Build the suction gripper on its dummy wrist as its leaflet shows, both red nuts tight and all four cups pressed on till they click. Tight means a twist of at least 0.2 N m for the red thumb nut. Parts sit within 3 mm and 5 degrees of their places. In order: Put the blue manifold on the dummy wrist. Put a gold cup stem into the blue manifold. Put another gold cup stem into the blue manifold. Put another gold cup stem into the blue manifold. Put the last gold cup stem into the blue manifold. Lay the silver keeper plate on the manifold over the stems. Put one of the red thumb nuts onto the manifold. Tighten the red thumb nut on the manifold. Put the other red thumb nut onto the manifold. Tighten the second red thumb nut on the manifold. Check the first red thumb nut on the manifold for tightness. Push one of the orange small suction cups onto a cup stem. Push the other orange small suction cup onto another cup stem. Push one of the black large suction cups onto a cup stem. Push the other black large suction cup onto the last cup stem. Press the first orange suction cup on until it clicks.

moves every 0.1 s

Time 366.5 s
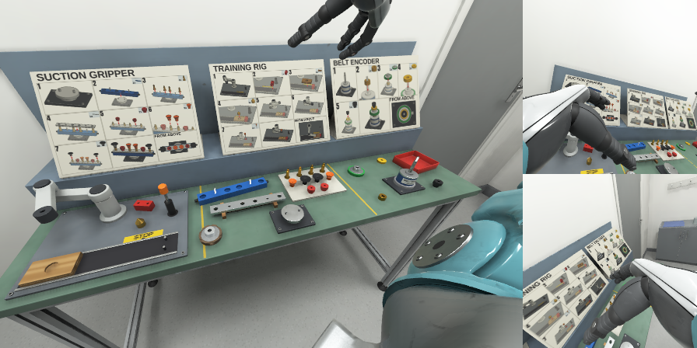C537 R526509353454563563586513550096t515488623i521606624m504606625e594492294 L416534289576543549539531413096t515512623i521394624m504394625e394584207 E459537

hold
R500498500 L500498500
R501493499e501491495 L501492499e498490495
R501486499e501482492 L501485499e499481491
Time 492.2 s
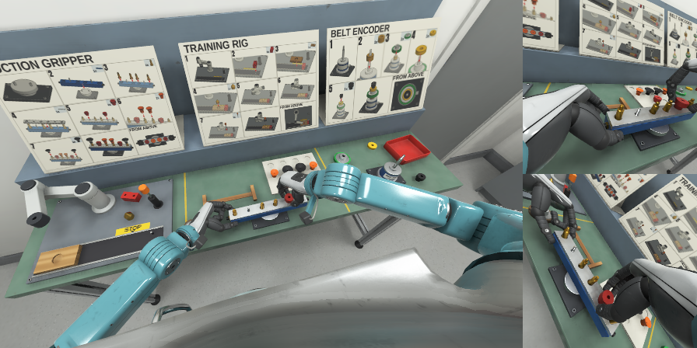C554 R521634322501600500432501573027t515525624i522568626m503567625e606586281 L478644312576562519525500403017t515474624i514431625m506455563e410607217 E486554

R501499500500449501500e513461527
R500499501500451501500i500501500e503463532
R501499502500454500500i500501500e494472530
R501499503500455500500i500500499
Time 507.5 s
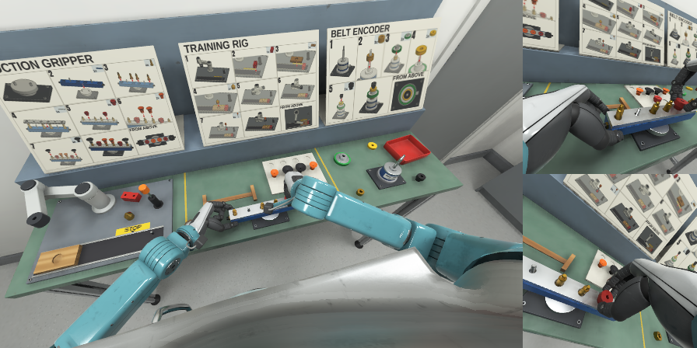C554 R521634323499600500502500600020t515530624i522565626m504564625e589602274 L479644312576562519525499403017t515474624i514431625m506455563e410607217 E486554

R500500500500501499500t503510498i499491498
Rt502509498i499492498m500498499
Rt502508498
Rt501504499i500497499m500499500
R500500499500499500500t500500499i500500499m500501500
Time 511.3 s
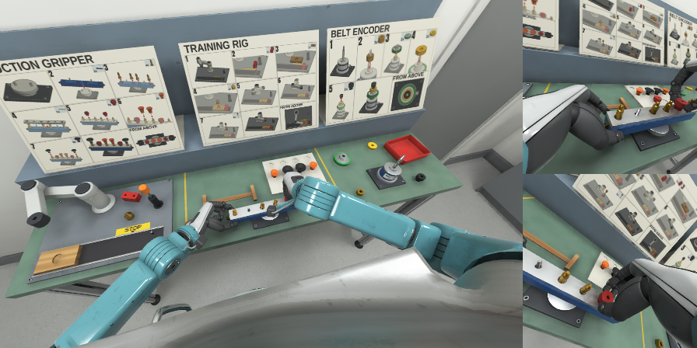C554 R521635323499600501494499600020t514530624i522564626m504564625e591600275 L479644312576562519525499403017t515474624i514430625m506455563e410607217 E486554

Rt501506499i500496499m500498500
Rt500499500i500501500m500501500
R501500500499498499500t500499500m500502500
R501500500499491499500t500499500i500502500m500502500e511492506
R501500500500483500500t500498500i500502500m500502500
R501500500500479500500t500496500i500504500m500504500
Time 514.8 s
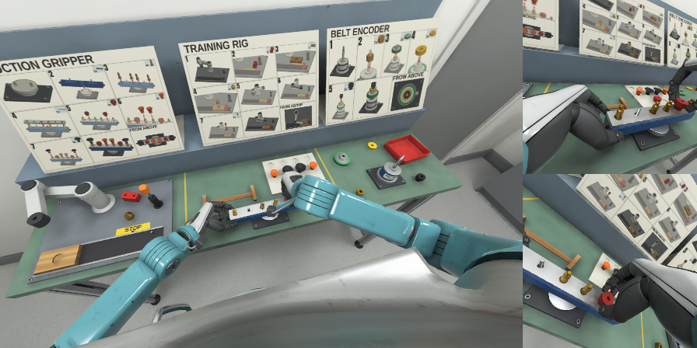C554 R521634323500600500489500599024t511527624i523564626m504568626e592599276 L479644312576562519525499403017t515474624i514431625m506455563e410607217 E486554

R501500500500479501500t503495500i499507500m500503500
R501500499500477500500t503497501i498506500m500501500
R501500499500476500500t503500501i498502500
R501499500500476501500t502501500
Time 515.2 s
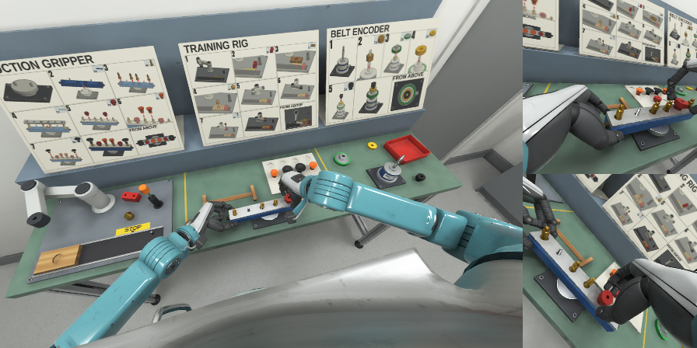C554 R521635323501600501457500590033t514523625i521571626m504570626e601592278 L478644312576562519525499403017t515474624i514430625m506455563e410607217 E486554

R501499501500485501500i500499500
Ri500499500
hold
hold
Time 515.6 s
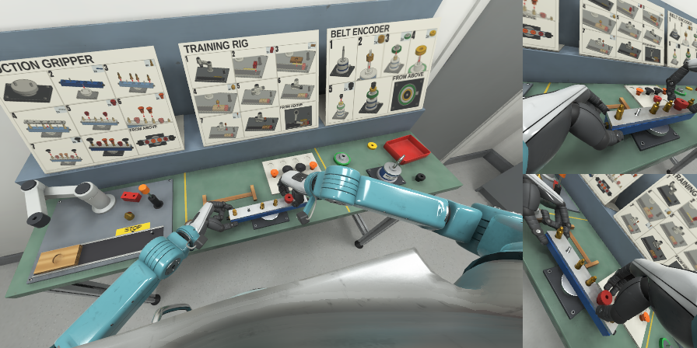C554 R521634323500600501445499584031t515524624i521570626m504570626e605589279 L479644312576562519525499403017t515474624i514431625m506455563e410607217 E486554

R498500499t500502500i500497500m500497500
R497500498t500504500i500495500m500494500
Ri500494500
Rt500504500i500494500m500494500
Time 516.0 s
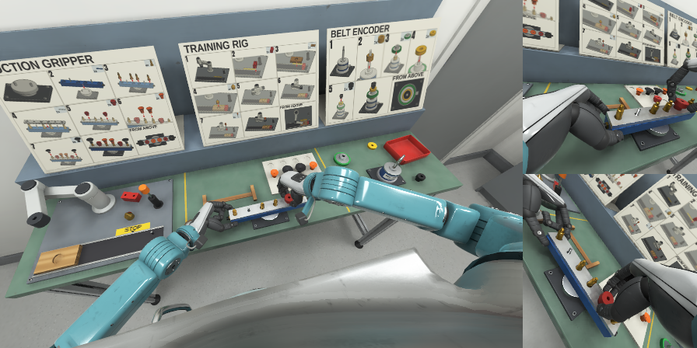C554 R521634323500600501446499584024t515527624i521565626m504566626e604589279 L479644312576562519525499403017t515474624i514431625m506455563e410607217 E486554

Rt500504500i500495500m500499499
R500501499499502499500t500501500i500498499m500498499
R500501499499514499500t501513496i499490496m500494497
R500500500500527500500t503525491i499482493m500489496e479521494
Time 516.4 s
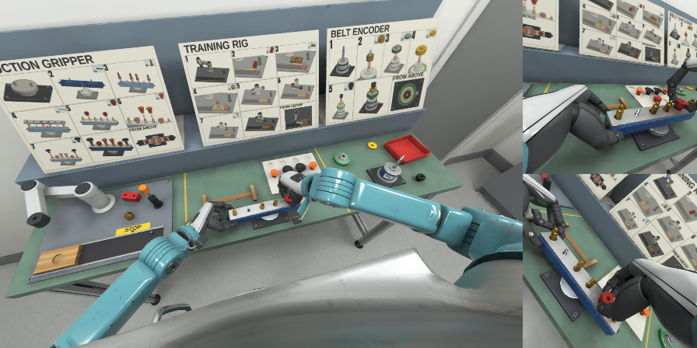C554 R520634322500600500458500591020t514529624i521563625m504565625e602591279 L479644312576562519525499403017t515474624i514430625m506455563e410607217 E486554

R500500500501534500500t504531487i499479492m500487495
R500500500501533500500t505531487i499479492
R502500500500521500500i498481492m501485494
R503500500500508499500t505528488i497484493
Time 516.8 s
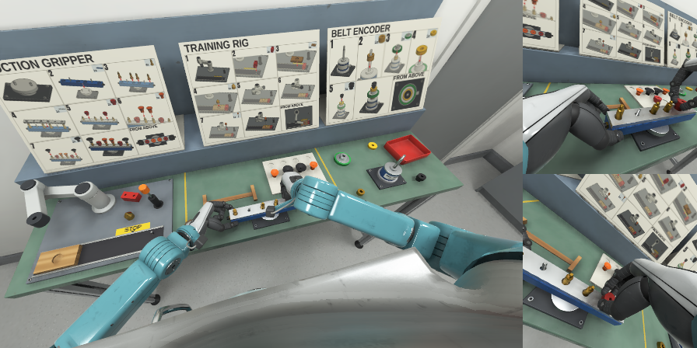C554 R520634322499600500494500600013t518534623i523556624m504566626e591600275 L479644312576561519525499403017t515474624i514430625m506455563e410607217 E486554

R504500501t501523490i497489495m501483493
Rt497518493i498490496m501484494
Rt494507498i499494498m501489496
Rt497497501i500499499m500499499
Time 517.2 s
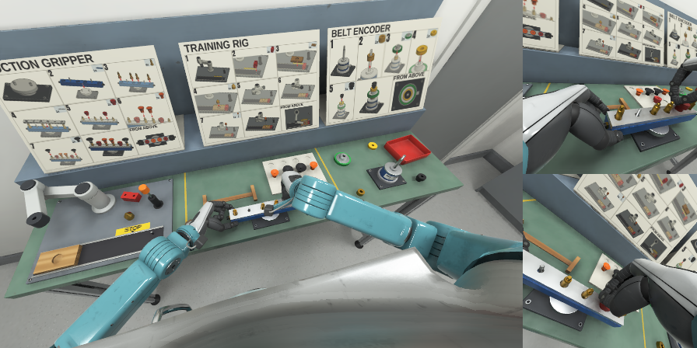C555 R519634323499600501494499600000t524545619i521555623m504562625e590601275 L479644312576561520525500403017t514474624i514430625m506455563e410607217 E486554

Rt498494502i501501500m500503501
Rt498493502i501502500m500504501
R504501498499498499500t497492502i500502500m500504500
R504501498499491499500t496491502i500502500m500504500
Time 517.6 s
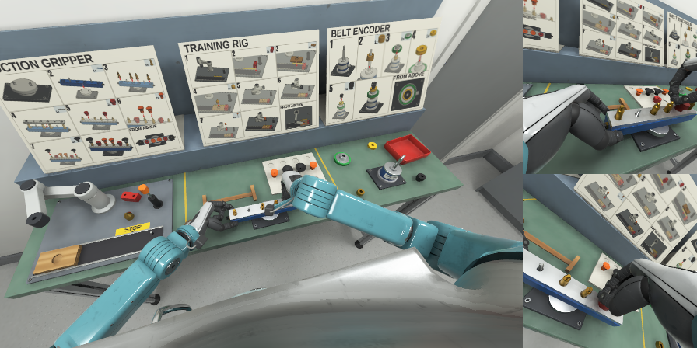C554 R520634323500600500492500600003t527545618i522558623m504567625e591601275 L479644312576562520525500403017t514474624i514430625m506455563e410607217 E486554

R504501498500483499500t494485504i500507501m500506500
R505501498500479500500t490478505i500510501m500503500 Lt504465486
R506501498500477500500t487473507e527478506
R506502498500475499500t485468507i499505501e527475508
